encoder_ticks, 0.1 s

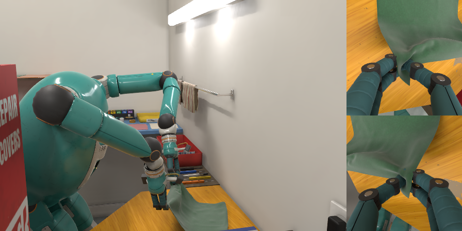R joints 73 101 -77 124 -77 38 -51, 399 -292 799, 15 41 -90, -11 -90 -43, 0, tips 0 -5 146, 12 4 147, -12 3 147. L joints 116 38 -104 110 -109 37 6, 430 -79 796, 13 -42 -90, -21 -90 39, 0, tips 0 7 147, 12 -3 148, -12 -3 147. Torso joints 415. Base. Camera 450 -1302 1276, -2 98 -18, 100 2 0
2880,3199,1169,3458,1169,2476,1473,0,0,-5,146,12,4,147,-12,3,147,3367,2481,859,3299,811,2473,2118,0,0,7,147,12,-3,148,-12,-3,147,415,0,0,2048

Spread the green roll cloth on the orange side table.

2867,3193,1157,3466,1164,2480,1483,0,0,13,136,12,-10,140,-12,-11,141,3348,2485,853,3309,827,2455,2109,0,0,-12,137,12,11,140,-12,12,140,414,0,0,2048
